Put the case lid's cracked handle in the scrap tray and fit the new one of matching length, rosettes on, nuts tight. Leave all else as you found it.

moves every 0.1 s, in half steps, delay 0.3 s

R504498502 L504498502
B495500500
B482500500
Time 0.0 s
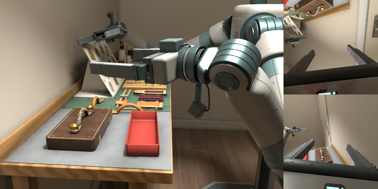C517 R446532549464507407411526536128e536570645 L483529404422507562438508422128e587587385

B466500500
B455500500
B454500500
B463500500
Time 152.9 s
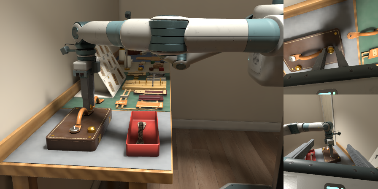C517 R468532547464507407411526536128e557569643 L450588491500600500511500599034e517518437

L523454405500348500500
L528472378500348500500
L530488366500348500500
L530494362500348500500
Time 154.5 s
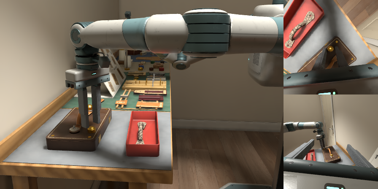C517 R467532547464507407411526536128e557569643 L459587447500600500436500423034e533514404

L502522501500470500500
L502530501500456500500
L502528501500452500500
L502518501500464500500
hold
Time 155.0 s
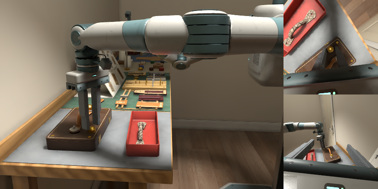C517 R468532547464507407411526536128e557569643 L460589447500600500443500418034e533515404

hold
L502498501500496500466
L502498501
hold
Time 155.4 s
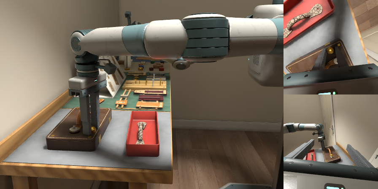C517 R468532547464507407411526536128e557569643 L459592447500600500459500409034e533517404

hold
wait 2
L502492501500484500500
L502482501500468500500
L493464501500454500500
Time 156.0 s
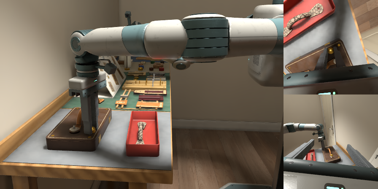C517 R468532547464507407411526536128e557569643 L459592447500600500460500408023e533517404

L481448501500448500500
L453450502500446500500
L433464502500448500500
L432486504499456502500
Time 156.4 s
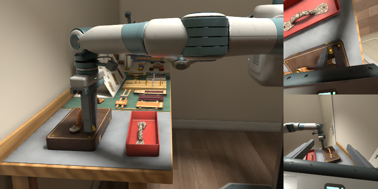C517 R467532547464507407411526536128e557569643 L459590447500600500475500403023e533516404

L446502502499466502500
L468506501499478502500
L487504499499488502500
L496500500
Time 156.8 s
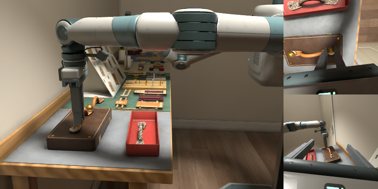C517 R467532547464507407411526537128e557569643 L449585448501600501502501400023e528514411

hold
hold
hold
hold
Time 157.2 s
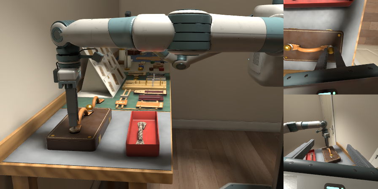C517 R468532547464507407411526536128e557569643 L446586447500600500509500400023e526515415

hold
L502496501
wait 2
L501498503500484500500
L502500501500468500500
L502506501500456500500
L502512501500450500500
L502512501500448500500
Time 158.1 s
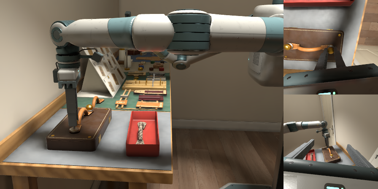C517 R468532547464507407411526536128e557569643 L446586448500600500512500401023e526515415

L502512501500450500500
L502508501500464500500
hold
hold
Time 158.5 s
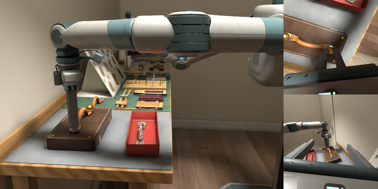C517 R468532547464507407411526536128e557569643 L446587448500600500538500407023e526515416

hold
hold
hold
L502498501499542502500
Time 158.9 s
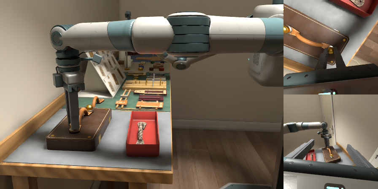C517 R468532547464507407411526536128e557569643 L446588448500600500548500412023e525516416

L502500501499586502500e496502507
L502500501500622500500
L502498501500638500500
L502500501500644500500
L502500501500646500500
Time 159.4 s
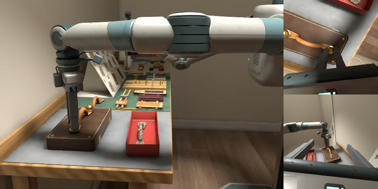C517 R468532547464507407411526536128e557569643 L446588448500600500526500403023e525516416

L502500501500648500500
L502498501502648501500
L502498501502648501500
L503500499502646501500
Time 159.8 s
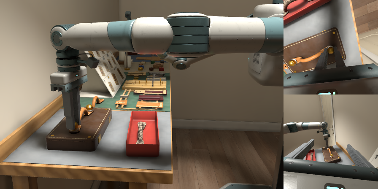C517 R468532547464507407411526536128e558569643 L446588448500600500453500412023e525517416

L503500499500646500500e495500509
L503500499500646500500
L502500501500648500500
L500498500500648500500
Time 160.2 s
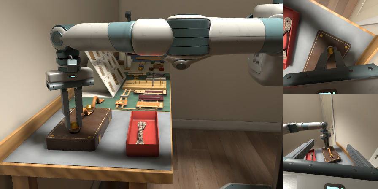C517 R468532547464507407411526536128e558569643 L446588448500600500408500462023e525517416

L500500500500648500500
L500500500500646500500
L500500500502646501500
L500500500502646501500
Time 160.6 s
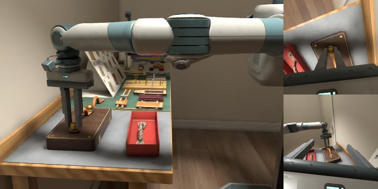C517 R468532547464507407411526536128e557569643 L446588448500600500411500546023e525517416

L500500500502648501500
L500500500501640503500
L500498500501604503500
L500498500501562503500
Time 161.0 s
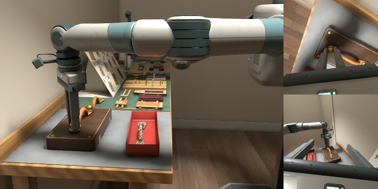C517 R468532547464507407411526536128e557569643 L446589448501600500460500592023e525518416

hold
hold
hold
hold
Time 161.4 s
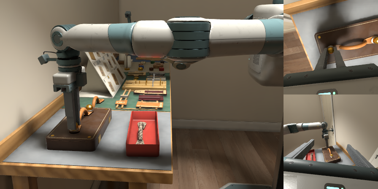C517 R468532547464507407411526536128e557569643 L446589448500600500522500598023e526518415

L499498502500454500510
L499498502500408500508
L502498501500368500500e494494511
L504498502500352500500
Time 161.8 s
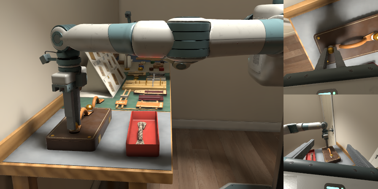C517 R468532547464507407411526536128e557569643 L446589448500600500525500597023e526518415

L504496500500346500500
L502496501500344500500
L502496501500344500500
L502498501500344500500
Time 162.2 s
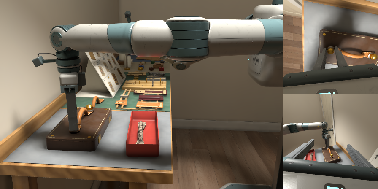C517 R467532547464507407411526536128e557569643 L446589448500600500470500595031e525518416

L502498501500344500500
L503498499500344500500
L503496499500344500500
L504496500500344500500
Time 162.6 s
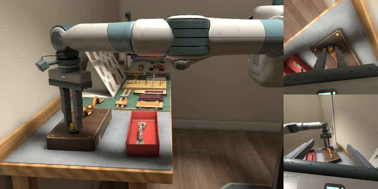C517 R468532547464507407411526536128e557570643 L446589448500600500406500533031e525517416

L504496502498344499500
L504498502498344499500e497494510
L502498501498344499500
L502498501500344500500
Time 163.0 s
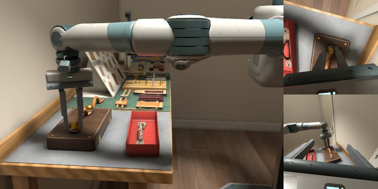C517 R468532547464507407411526536128e557570643 L446589448500600500412500453031e526517416

L502498501499344502500
L502496501499344502500
L502496501500344500500
L504496502500344500500
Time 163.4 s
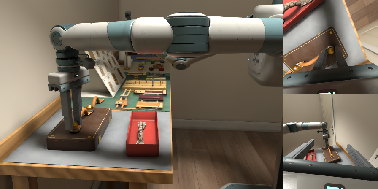C517 R468532547464507407411526536128e557569643 L446589448501600500465500406031e525516416

L504498500500344500500
L504498500500344500500e492494510
L503496499500344500500
L502496501500344500500
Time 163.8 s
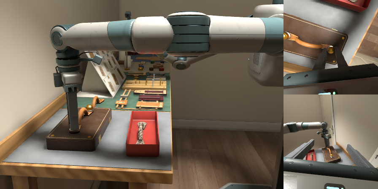C517 R468532547464507407411526536128e557569643 L446588448500600500545500411031e525516416

L502496501500344500500
L502498501500344500500
L502498501498344499500
L502498501498350499500
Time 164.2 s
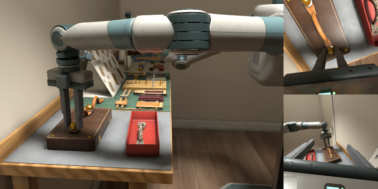C517 R468532547464507407411526536128e558569643 L446588448500600500598500482031e526514416

L504496502500390500500
L504496502500442500481
L504496500500518500500
L503498499500580500500
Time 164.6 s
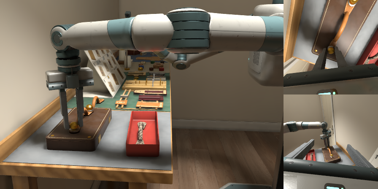C517 R468532547464507407411526536128e557569643 L446588448500600500586500552031e525514416

L503498499500624500500e495504509
L503498499500644500500
L503498499500652500500
L503498499500656500500
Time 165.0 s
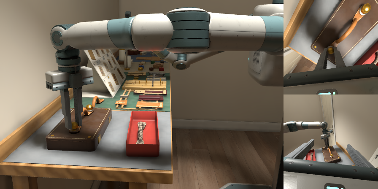C517 R468532547464507407411526536128e558569643 L446588448500600500584500554023e525514416

L503498499500656500500
L501498498500656500500
L500498500500656500500
L500498500500656500500
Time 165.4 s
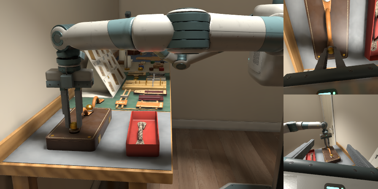C517 R468532547464507407411526536128e557569643 L446588448500600500597500477023e526515416

L500498500500658500500
L502498501502658501500
L502498501502658501500e496504507
L502498501502656501500
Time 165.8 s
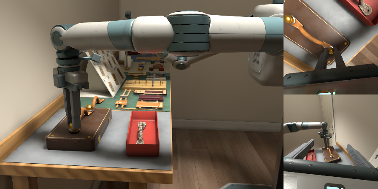C517 R468532547464507407411526536128e557569643 L446588448501600500549500413023e525516416

L502498501502656501500
L502498501502656501500
L501498503502656501500
L501498503502656501500
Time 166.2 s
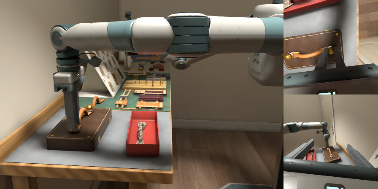C517 R468532547464507407411526536128e558569643 L446588447501600500478500402023e525516416

L501498503500658500500
L503498504500658500500
L503498504500658500500
L503498504500656500500
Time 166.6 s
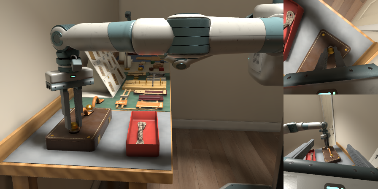C517 R468532546464507407411526536128e558569643 L446588447500600500414500449023e525517416

L503498504501656498500
L504498502501656498500e497502510
L505498503501656498500
L505498503500658500500
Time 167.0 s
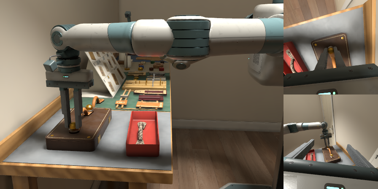C517 R467532546464507407411526536128e558569643 L446588447500600500405500530023e526518415

L505498503500658500500
L505498503500650500500
L505498503500610500500
L505498503500566500500
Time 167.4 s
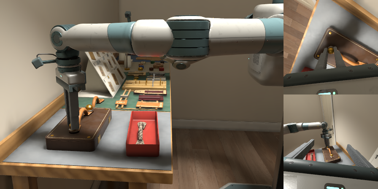C517 R467532547464507407411526536128e558569643 L446589447500600500467500594023e526518415

hold
hold
hold
hold
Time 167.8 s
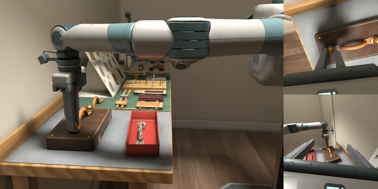C517 R467532547464507407411526536128e558569643 L446589448500600500523500597023e526518415

L504498500501454498510
L504498500501406498508
L504498500501366498500
L504498502500352500500e495498509
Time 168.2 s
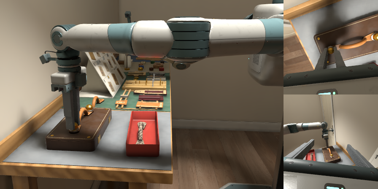C517 R467532547464507407411526536128e558569643 L446589448500600500526500597023e526518415

L504498502500346500500
L504498502500346500500
L503496499500344500500
L503498499500344500500
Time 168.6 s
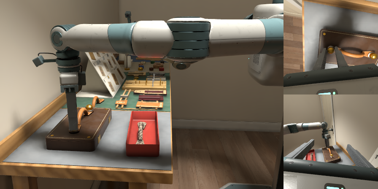C517 R468532547464507407411526536128e558569643 L446589448500600500471500596031e526518415

L502498501500342500500e494498511
L502498501500344500500
L502496501500344500500
L502496501500344500500
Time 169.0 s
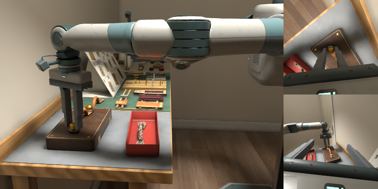C517 R468532547464507407411526536128e558569643 L446589448500600500410500544031e526518415

L502496501500344500500
L504498502500344500500
L504498502500344500500e495496509
L502496501500342500500
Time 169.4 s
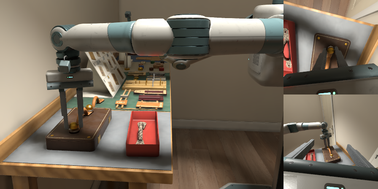C517 R468532547464507407411526536128e557569643 L446589448500600500407500464031e526517416

L503496499500342500500
L503496499500344500500
L504498502500344500500
L504498502500344500500
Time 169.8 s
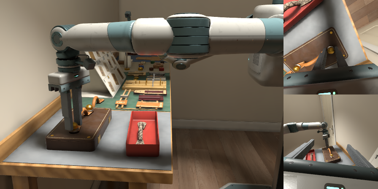C517 R468532547464507407411526536128e557569643 L446589448500600500464500407031e525516416

L504498502498344499500
L503498499498344499500e492494514
L502498501498344499500
L502496501500344500500
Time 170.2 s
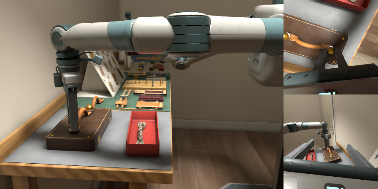C517 R468532547464507407411526536128e557569643 L446589448500600500544500410031e526516416

L502496501500344500500
L503496499500342500500
L503498499500342500500
L502498501500350500500
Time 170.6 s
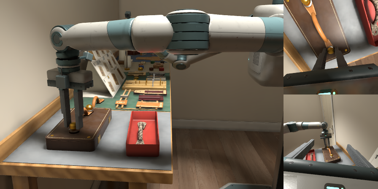C517 R467532547464507407411526536128e557569643 L446589448500600500598500482031e525514416

L504498502500390500500
L504498502500442500481
L504498500500518500500
L504498500500580500500
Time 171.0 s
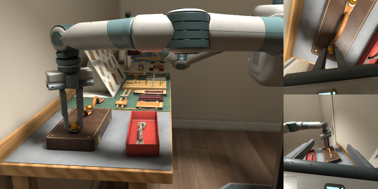C517 R468532547464507407411526536128e557569643 L446589448500600500581500559031e525514416

L503498499500624500500e494502511
L503498499500646500500
L503498499500654500500
L502498501500656500500
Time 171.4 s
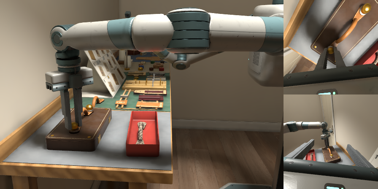C517 R467532547464507407411526536128e557569643 L446589448500600500580500560023e526514416

L502498501500656500500
L502498501500656500500
L502498501500656500500
L502498501502656501500
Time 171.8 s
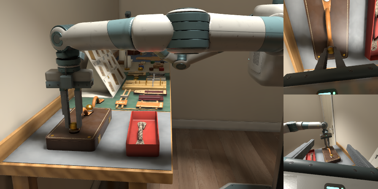C517 R468532547464507407411526536128e557569643 L446589448501600500599499487023e525514416

L502498501502656501500
L502498501502656501500
L502498501502656501500
L502498501502658501500
